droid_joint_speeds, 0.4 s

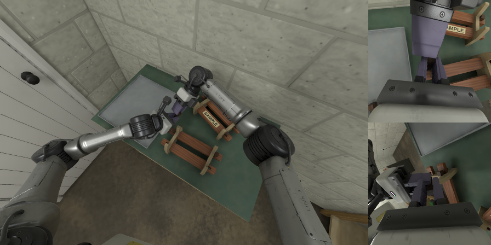R joints 69 -2 -73 54 -76 90 -2, 522 125 172, -52 42 -74, 62 -41 -67, 18. L joints 32 45 -52 125 -152 60 30, 487 135 148, 64 -42 -64, -58 -81 -5, 14. Torso joints 624. Base. Head 15 64. Camera 220 16 702, 42 11 -90, 25 -97 0

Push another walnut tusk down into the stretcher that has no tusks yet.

[0.00, 0.00, 0.00, 0.00, 0.00, 0.00, 0.00, 1.00, -0.01, -0.01, 0.00, 0.00, -0.01, 0.00, 0.00, 0.60, 0.000, 0.000, 0.000, 0.000, 0.00, 0.00]
